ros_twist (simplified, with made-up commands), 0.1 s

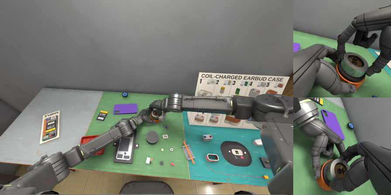R 491 -51 855, -1 -2 -100, 73 69 -2, 45, tips 12 9 104, 20 67 105, 5 68 105, -8 34 52, -17 33 47. L 490 -40 823, 9 -86 -50, -100 -10 0, 56, tips 13 -6 104, 20 -75 105, 6 -73 105, -9 -36 47, -18 -35 42. Base. Camera 129 0 1439, 64 0 -77, 0 -100 0

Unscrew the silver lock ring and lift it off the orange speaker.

right_twist: {linear: {x: 0.008, y: -0.011, z: 0.001}, angular: {x: -0.03, y: -0.02, z: 1.36}}
right_gripper: {position: 0.030}
right_thumb: {thumb_x: 0.000, thumb_y: 0.000, thumb_z: 0.000}
right_index: {index_x: 0.000, index_y: 0.000, index_z: 0.000}
right_middle: {middle_x: 0.000, middle_y: 0.000, middle_z: 0.000}
right_ring: {ring_x: 0.000, ring_y: 0.000, ring_z: 0.000}
right_little: {little_x: -0.007, little_y: 0.000, little_z: -0.011}
left_twist: {linear: {x: 0.000, y: 0.000, z: 0.000}, angular: {x: 0.00, y: 0.00, z: 0.00}}
left_gripper: {position: 0.041}
left_thumb: {thumb_x: 0.000, thumb_y: 0.000, thumb_z: 0.000}
left_index: {index_x: 0.000, index_y: 0.000, index_z: 0.000}
left_middle: {middle_x: 0.000, middle_y: 0.000, middle_z: 0.000}
left_ring: {ring_x: 0.000, ring_y: 0.000, ring_z: 0.000}
left_little: {little_x: 0.000, little_y: 0.000, little_z: 0.000}
cmd_vel: {linear: {x: 0.000, y: 0.000}, angular: {z: 0.00}}
